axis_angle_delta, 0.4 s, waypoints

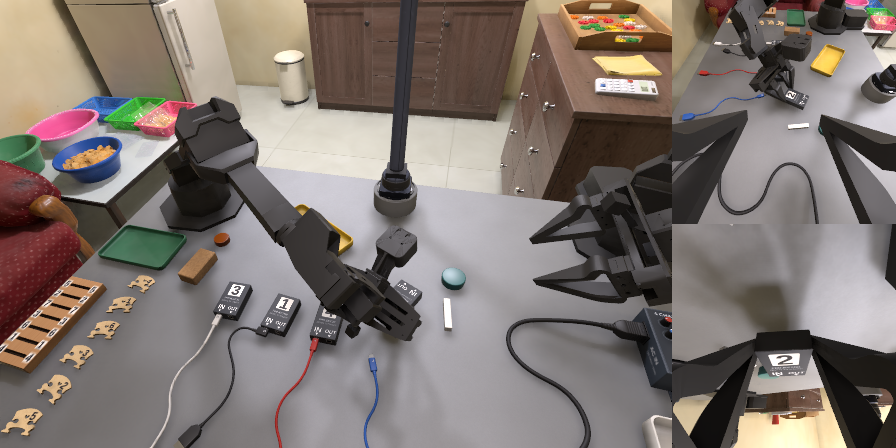R 318 23 34, -46 29 -84, -52 -85 -1, 44. L 347 201 224, -7 -77 -63, -100 10 -1, 66. Camera 673 42 563, -71 -20 -68, -21 97 -7

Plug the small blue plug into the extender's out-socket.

right position: -2.9 -7.4 4.2; rotation: 0.01 0.00 -1.00 19.7; gripper: 4.0
left position: 2.8 -8.5 -5.9; rotation: 0.47 -0.33 -0.82 22.7
